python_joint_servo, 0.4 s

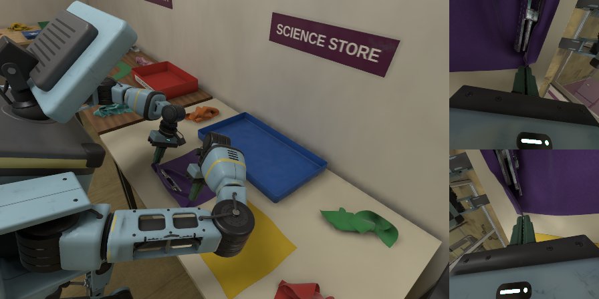R joints 104 32 -81 95 102 -102 -21, 438 -143 51, -46 4 -89, 88 -7 -46, 1. L joints 113 26 -94 91 108 -97 -29, 438 111 48, -46 4 -89, -88 8 46, 2. Torso joints 361. Base. Camera 125 -643 714, 53 58 -62, 75 -66 2
right.servo_j([1.820, 0.567, -1.408, 1.653, 1.783, -1.785, -0.375])
right.gripper.move(0.001)
left.servo_j([1.980, 0.448, -1.638, 1.588, 1.881, -1.691, -0.508])
left.gripper.move(0.002)
torso.move(0.361)
base.move(0.000, 0.000, 0.000)

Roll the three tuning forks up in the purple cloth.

right.servo_j([1.835, 0.628, -1.399, 1.801, 1.727, -1.751, -0.301])
right.gripper.move(0.003)
left.servo_j([2.003, 0.509, -1.630, 1.731, 1.813, -1.635, -0.435])
left.gripper.move(0.003)
